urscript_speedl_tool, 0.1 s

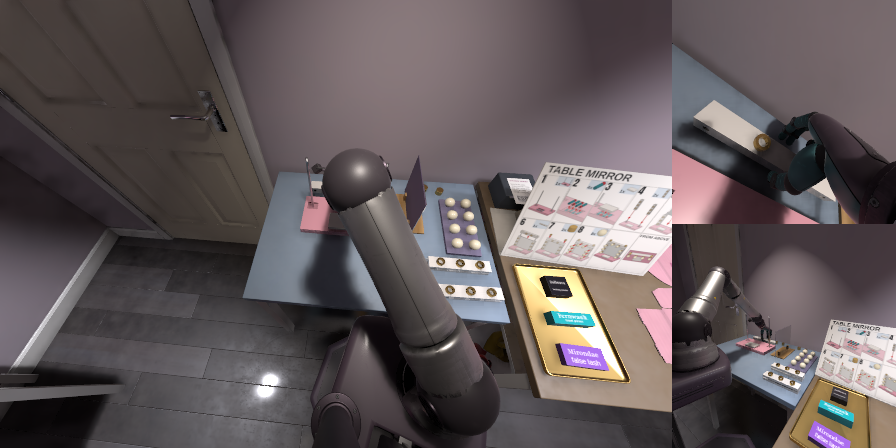R 36 712 616, 0 100 0, 9 0 100, 51, tips 15 14 124, 24 80 125, 6 79 125, -10 40 66, -21 39 60. Base. Camera 745, 0 85 53, 100 0 0

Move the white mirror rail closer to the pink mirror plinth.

speedl(in_tool([0.000, 0.000, 0.010, 0.00, 0.00, 0.00]), a=5)
rq_move(144)
set_thumb([0.000, 0.000, 0.000])
set_index([0.000, -0.009, 0.000])
set_middle([0.000, -0.010, 0.000])
set_ring([0.000, 0.000, 0.000])
set_little([0.000, 0.000, 0.000])
set_base([0.000, 0.000, 0.00])
